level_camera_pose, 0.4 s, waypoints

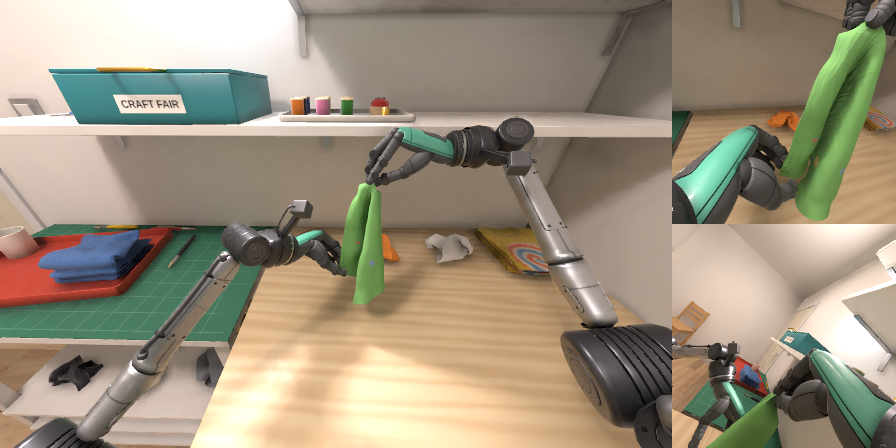R 69 140 395, -71 70 8, -70 -71 6, 0, tips 13 39 125, 21 50 125, 2 48 126, -13 47 122, -28 49 109. L 13 333 379, 71 71 -4, -5 0 -100, 23, tips 15 -26 124, 21 -64 125, 4 -64 125, -12 -64 121, -28 -67 109. Base. Head 0 20. Camera 480, 0 52 86, 100 0 0
R517535349429570508430429506000t500500500i500500500m500500500r500500500l500500500 L503583345571571496495500400023t500500500i500500500m500500500r500500500l500500500 B500500500 E500500

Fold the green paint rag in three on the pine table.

Rt505533484i497482492m503490494l500501500 L503583345571571496495500400010t500495500i500508500m500508500r500508500l500508500 E500501
